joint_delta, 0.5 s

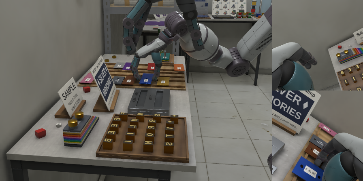R joints 52 27 -30 119 16 -92 36, 688 -122 33, 2 0 -100, 100 4 2, 45, tips 22 25 153, 30 90 154, 6 90 154. L joints 61 95 -23 127 72 -70 50, 580 468 291, 0 0 -100, -98 -20 0, 119, tips 22 14 152, 30 -130 154, 6 -130 154. Torso joints 440. Base. Camera 545 1114 415, 14 -93 -34, -99 -15 0

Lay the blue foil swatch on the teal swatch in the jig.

R549527553543574422485485t500504500i500498500m500499500 L500500500501499499501500 B500500500
